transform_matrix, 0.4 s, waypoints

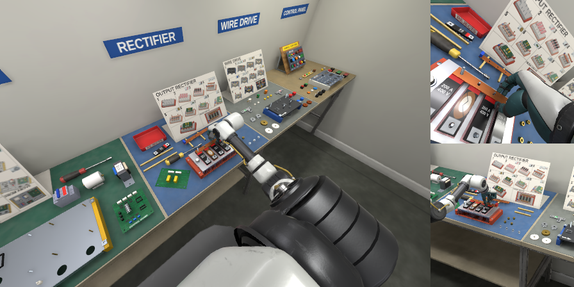R 506 -417 74, 3 0 -100, 100 1 3, 20, tips 15 29 125, 24 64 125, 6 64 126, -10 40 66, -22 39 60. Base. Head -39 48. Camera 52 -55 698, 52 -42 -75, -63 -77 0
matrix: -0.012 0.999 0.032 0.506 1.000 0.012 -0.001 -0.417 -0.001 0.032 -0.999 0.074; gripper: 0.020; thumb: 0.015 0.029 0.125; index: 0.024 0.064 0.125; middle: 0.006 0.064 0.126; ring: -0.010 0.040 0.066; little: -0.022 0.039 0.060
base: 0.000 0.000 0.000
head: -0.685 0.838

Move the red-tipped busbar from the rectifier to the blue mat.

matrix: -0.012 0.999 0.032 0.506 1.000 0.012 0.000 -0.417 -0.001 0.032 -0.999 0.074; gripper: 0.002; thumb: 0.018 0.058 0.113; index: 0.022 0.050 0.120; middle: 0.005 0.049 0.119; ring: -0.010 0.040 0.062; little: -0.021 0.040 0.056
